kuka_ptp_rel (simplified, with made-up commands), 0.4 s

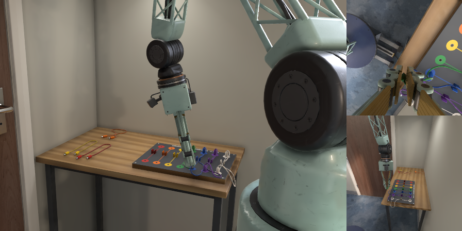R joints 44 39 129 -31 24 143, 363 -424 884, -25 -4 -97, 37 -93 -6, 9. Torso joints 162. Base. Camera 85 531 1284, 32 -91 -25, -94 -34 3

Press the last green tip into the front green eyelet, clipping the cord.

PTP_REL {A1 -0.48, A2 2.93, A3 -8.06, A4 0.72, A5 5.77, A6 4.25}
GRIP(0.0)
